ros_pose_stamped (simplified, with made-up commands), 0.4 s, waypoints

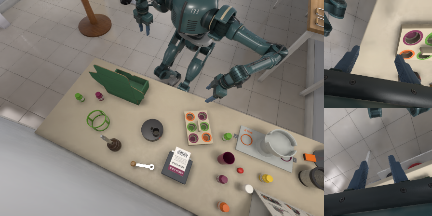R 303 -164 949, 0 0 -100, 0 100 0, 44. L 406 381 895, 17 -30 -94, 89 45 1, 75. Base. Camera 889 430 1612, -33 -25 -91, -62 78 1
right_pose: {position: {x: 0.3029, y: -0.1639, z: 0.9491}, orientation: {x: 0.000, y: 1.000, z: 0.000, w: 0.002}}
right_gripper: {position: 0.0437}
left_pose: {position: {x: 0.4058, y: 0.3814, z: 0.8953}, orientation: {x: 0.516, y: 0.839, z: -0.087, w: 0.152}}
left_gripper: {position: 0.0750}
base: {forward: 0.0000, left: 0.0000, turn_left: 0.000}

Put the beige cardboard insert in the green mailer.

right_pose: {position: {x: 0.3036, y: -0.1636, z: 0.9488}, orientation: {x: 0.001, y: 1.000, z: 0.000, w: 0.000}}
left_pose: {position: {x: 0.4064, y: 0.3816, z: 0.8947}, orientation: {x: 0.516, y: 0.839, z: -0.088, w: 0.151}}
base: {forward: 0.1056, left: -0.0171, turn_left: 0.107}
